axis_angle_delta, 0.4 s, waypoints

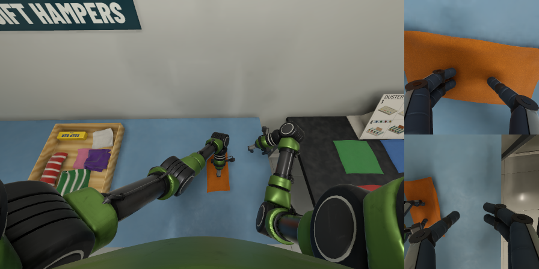R 464 -295 168, 9 0 -100, 0 -100 0, 41, tips 0 -30 146, 12 29 147, -12 29 147. L 421 -91 21, 2 0 -100, -100 -2 -2, 55, tips 0 37 146, 12 -35 147, -12 -35 147. Base. Head 0 60. Camera 101 -2 984, 49 0 -87, 0 -100 0

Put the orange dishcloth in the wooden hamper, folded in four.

right position: 0.0 0.0 0.0; gripper: 4.2; thumb: 0.0 0.1 0.0; index: 0.0 0.0 0.0; middle: 0.0 0.0 0.0
left position: 0.0 0.0 -0.6; rotation: -0.37 -0.93 0.01 0.1; gripper: 5.5; thumb: 0.0 0.0 0.0; index: 0.0 0.0 0.0; middle: 0.0 0.0 0.0
base: 0.0 0.0 0.0
head: -0.1 0.0
